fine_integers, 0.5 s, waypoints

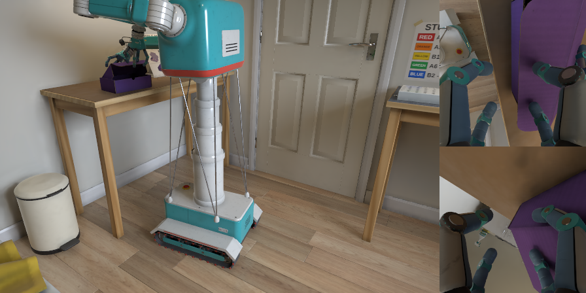R 592 -20 896, 21 74 -64, -93 35 10, 68, tips 0 -40 123, 39 0 123, 0 41 123, -40 0 124. L 398 12 951, 27 -7 -96, 84 50 20, 66, tips 0 40 123, 40 0 123, 0 -40 123, -40 0 123. Base. Camera -653 1260 1133, 39 -84 -38, -91 -42 0
59163,-1952,89560,-13035,19905,7297,6766,0,-3986,12296,3945,0,12300,0,4120,12328,-3975,0,12354,39821,1240,95065,14428,24752,1106,6631,0,3996,12326,3976,0,12318,0,-3975,12322,-4016,0,12328,0,0,0

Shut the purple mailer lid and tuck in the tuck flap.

58870,-1804,89324,-13411,19611,7015,6885,0,-4014,12322,3926,0,12304,0,4224,12322,-4005,0,12357,41717,715,90300,13485,23128,1610,6682,0,3959,12322,3945,0,12323,0,-3955,12348,-4032,0,12324,-11,-1,0
